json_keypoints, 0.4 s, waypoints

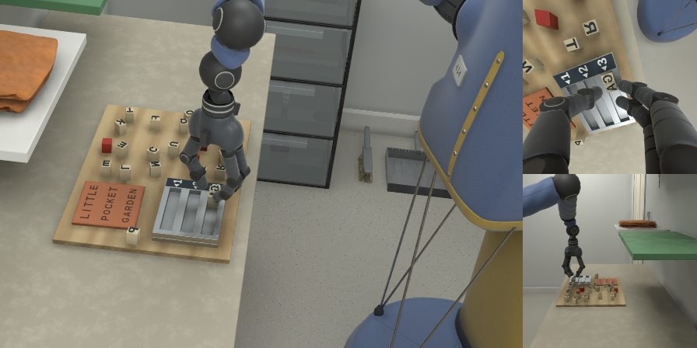R 673 30 77, 0 0 -100, -76 65 0, 24, tips 0 -24 177, 15 23 178, -15 22 178. Base. Camera 955 1358 1148, -22 -76 -61, -97 21 9
{"arm": {"points": [673.1, 29.5, 196.7, 690.0, 15.7, 76.7, 656.8, 44.1, 76.7], "thumb": [0.0, -24.0, 176.6], "index": [15.2, 22.8, 178.3], "middle": [-15.2, 21.6, 178.0]}, "base": [0.0, 0.0, 0.000]}

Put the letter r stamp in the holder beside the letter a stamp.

{"arm": {"points": [666.1, 13.0, 206.3, 688.2, 7.6, 86.4, 644.7, 18.0, 86.3], "thumb": [0.0, -23.8, 176.8], "index": [15.2, 22.6, 178.4], "middle": [-15.2, 23.2, 177.7]}}
